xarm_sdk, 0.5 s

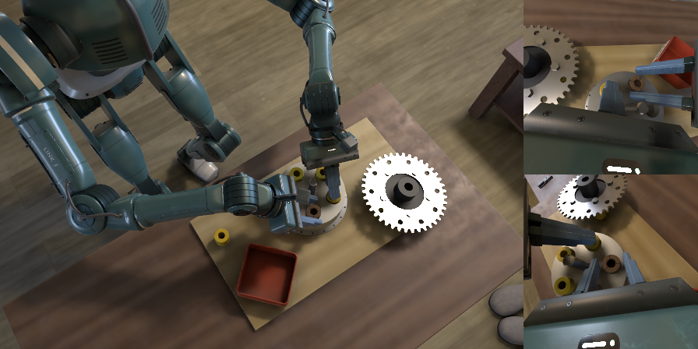R 615 26 76, 43 56 -71, 79 -61 -1, 42. L 621 85 86, 59 -37 -72, -53 -85 0, 0. Base. Camera 780 -288 1048, -29 28 -92, 72 70 -1
right.set_servo_cartesian([614.6, 25.6, 76.0, -179.4, -44.7, 51.6])
right.set_gripper_position(324)
left.set_servo_cartesian([621.2, 85.2, 85.8, -179.9, -43.9, -32.0])
left.set_gripper_position(0)
base.move(0.0, 0.0, 0.0)

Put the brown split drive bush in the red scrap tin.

right.set_servo_cartesian([615.0, 25.8, 74.9, -179.4, -44.7, 51.6])
right.set_gripper_position(4)
left.set_servo_cartesian([621.1, 86.0, 81.6, -179.9, -43.4, -32.0])
base.move(0.1, 0.0, 0.0)
